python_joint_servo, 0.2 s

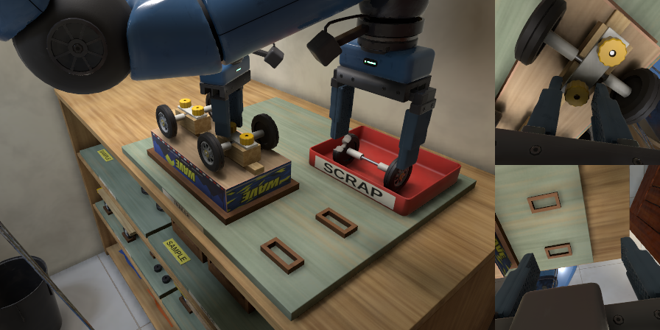R joints 15 25 82 0 -107 -17, 564 -346 1016, 0 0 -100, 4 -100 0, 94. L joints -32 28 65 0 -93 149, 523 -61 947, 0 0 -100, -89 -46 0, 35. Torso joints 831. Base. Camera 190 -615 1248, 48 71 -52, 82 -57 -3
right.servo_j([0.263, 0.435, 1.434, -0.002, -1.868, -0.301])
right.gripper.move(0.094)
left.servo_j([-0.559, 0.488, 1.131, -0.003, -1.618, 2.609])
left.gripper.move(0.035)
torso.move(0.831)
base.move(0.000, 0.000, 0.000)

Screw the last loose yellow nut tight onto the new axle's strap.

left.servo_j([-0.560, 0.490, 1.131, -0.003, -1.620, 2.879])
